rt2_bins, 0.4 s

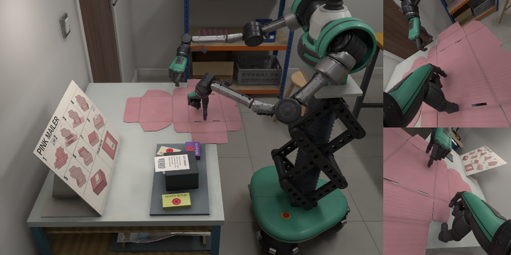R 629 -178 24, 8 9 -99, 30 95 10, 29, tips 16 17 107, 16 78 108, 6 44 75, -10 40 66, -21 39 60. L 529 61 22, -2 4 -100, -31 95 4, 55, tips 15 1 124, 15 -94 126, 6 -44 75, -10 -40 66, -22 -39 60. Base. Camera 575 1402 901, 0 -81 -58, -100 0 0

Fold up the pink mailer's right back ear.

0 128 128 117 127 128 131 177 128 128 128 128 128 128 128 128 128 128 128 128 128 128 128 128 128 113 128 127 127 109 128 128 128 128 128 128 128 128 128 128 128 128 128 128 128 128 128 128
